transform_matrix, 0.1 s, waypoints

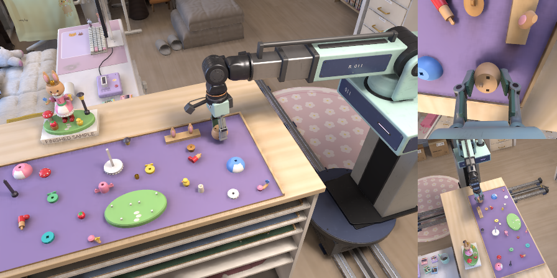R 639 -48 879, -1 11 -99, 9 -99 -11, 48. Base. Camera 876 732 1669, -17 -68 -71, -96 28 -4
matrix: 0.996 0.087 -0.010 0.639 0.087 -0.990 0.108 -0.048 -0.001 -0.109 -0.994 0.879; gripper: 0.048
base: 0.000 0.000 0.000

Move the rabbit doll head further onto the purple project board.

matrix: 0.997 0.080 -0.010 0.639 0.081 -0.991 0.111 -0.048 -0.001 -0.111 -0.994 0.875; gripper: 0.044
